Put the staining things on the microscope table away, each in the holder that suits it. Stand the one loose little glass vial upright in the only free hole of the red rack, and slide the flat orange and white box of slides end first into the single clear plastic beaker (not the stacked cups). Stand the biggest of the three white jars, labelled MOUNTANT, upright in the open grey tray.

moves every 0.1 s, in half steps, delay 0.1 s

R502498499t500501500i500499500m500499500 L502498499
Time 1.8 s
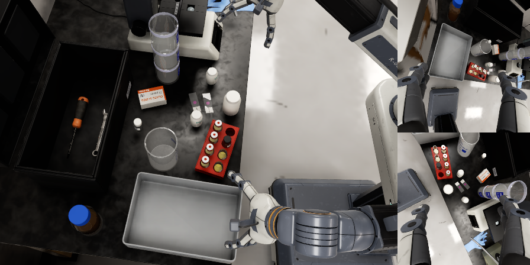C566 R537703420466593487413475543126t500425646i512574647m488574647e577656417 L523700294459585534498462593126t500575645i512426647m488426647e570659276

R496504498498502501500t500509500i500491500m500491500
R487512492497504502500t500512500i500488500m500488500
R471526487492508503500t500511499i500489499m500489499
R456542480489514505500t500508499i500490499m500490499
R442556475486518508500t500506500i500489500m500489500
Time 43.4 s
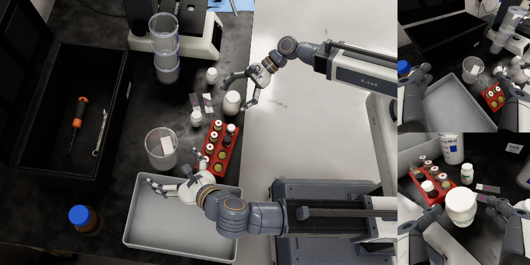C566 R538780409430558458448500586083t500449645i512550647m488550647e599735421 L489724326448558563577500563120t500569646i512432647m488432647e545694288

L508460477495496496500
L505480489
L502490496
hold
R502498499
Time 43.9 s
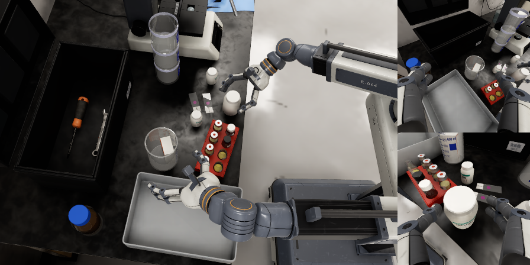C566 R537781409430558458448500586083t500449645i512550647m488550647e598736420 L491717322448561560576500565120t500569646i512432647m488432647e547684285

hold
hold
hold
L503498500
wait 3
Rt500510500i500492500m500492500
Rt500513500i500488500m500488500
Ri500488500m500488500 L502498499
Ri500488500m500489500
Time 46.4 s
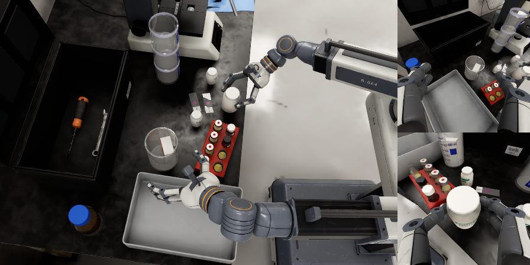C566 R536773408430559459449500586052t500465645i512535646m488534646e597728418 L491718322448561560576500565120t500569646i512432647m488432647e547684285

R451434449500524483500
R442446434500528483500
R444456422499528486500
R451468412500526490500
R458476405501524494500
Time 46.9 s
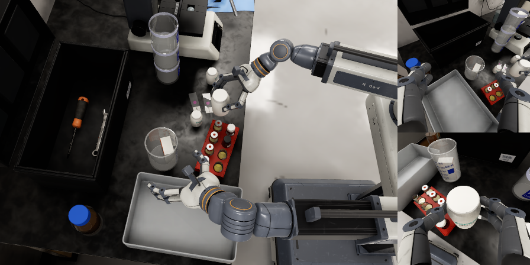C566 R524761395432568472466505594052t500465645i512535646m488534646e588716403 L491718322448561560576500565120t500569646i512432647m488432647e547685285

R463484401500522500500
R466488399500520503500
R471490395500518503500
R474492396501518504500
R474496396502516506500
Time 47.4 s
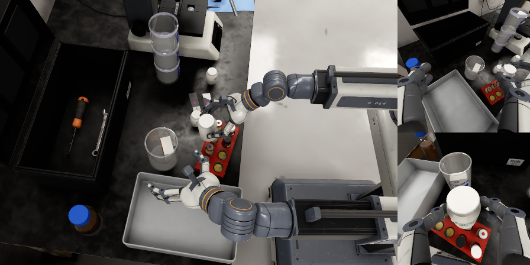C566 R513757370429569486485505599052t500465645i512535646m488534646e581712377 L491718322448561560576500565120t500569646i512432647m488432647e547684285

R476498396502516506500
R476498396500516507500
R478498395501516509500
R478498395501514509500
R478498395501514509500
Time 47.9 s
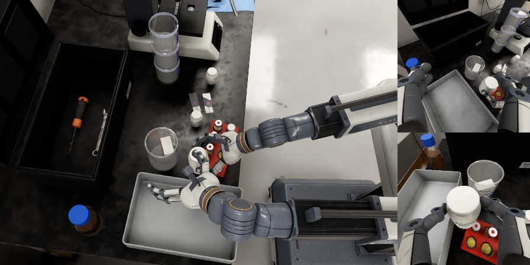C566 R505757340423564499500502600052t500465645i512535646m488534646e575715344 L491718322448561560576500565120t500569646i512432647m488432647e547684285

R478500398501514509500
R479504399503514508500
R481522413502512506500
R485540429501510504500
R491556457500506503500
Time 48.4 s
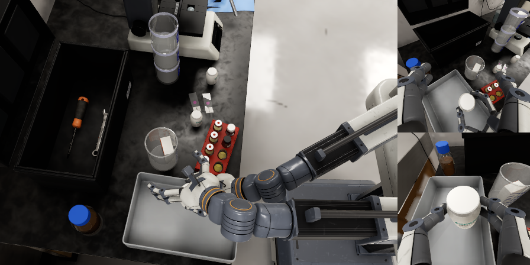C566 R499759317420559509511500599052t500465645i512535646m488534646e570719322 L491718322448561560576500565120t500569646i512432647m488432647e547684285

R496562478
R501554494
R502538499
R503516500
hold
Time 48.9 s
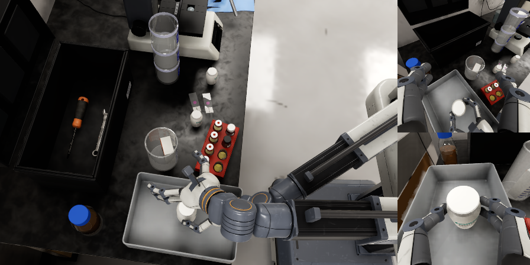C566 R498773310419558511514500599052t500465645i512535646m488534646e568731315 L491718322448561560576500565120t500569646i512432647m488432647e547684285

R504496502500502500500
hold
hold
R500502500
R500510500
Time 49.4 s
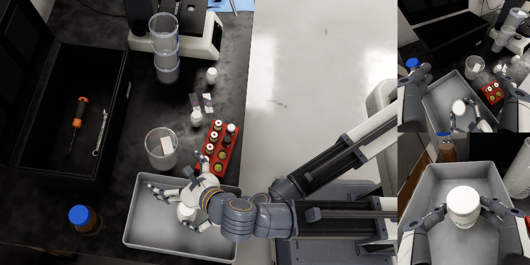C566 R498774311420558512515500599052t500465645i512535646m488534646e568732315 L491718322448561560576500565120t500569646i512432647m488432647e547685285

R503516500
R503516500
R503514500
R503512500
R503506500
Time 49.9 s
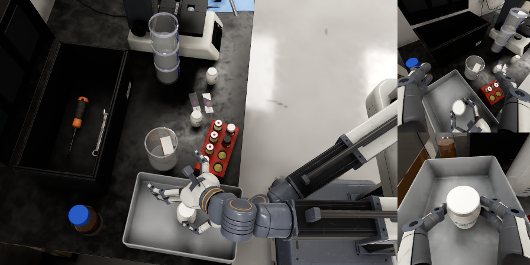C566 R498779310420558512515500599052t500465645i512535646m488534646e568736315 L491718322448561560576500565120t500569646i512432647m488432647e547684285

R503500500
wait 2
Rt500507499i500495500m500495500
Rt500501500i500499500m500499500
Rt500499500i500501500m500501500
Rt500497500i500503500m500503500
Rt500497500i500504500m500504500
Rt500492500i500508500m500508500
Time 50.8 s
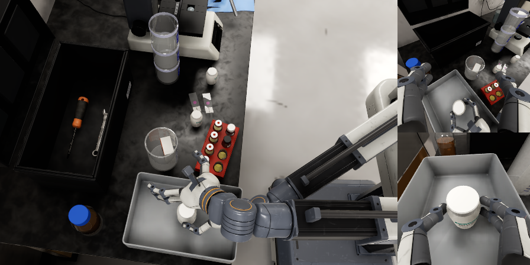C566 R498780310420558512515500599057t500462646i512537646m488537646e568737315 L491718322448561560576500565120t500569646i512432647m488432647e547685285

Rt500490500i500509500m500509500
Rt500493500
hold
Rm500502500
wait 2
R507486500
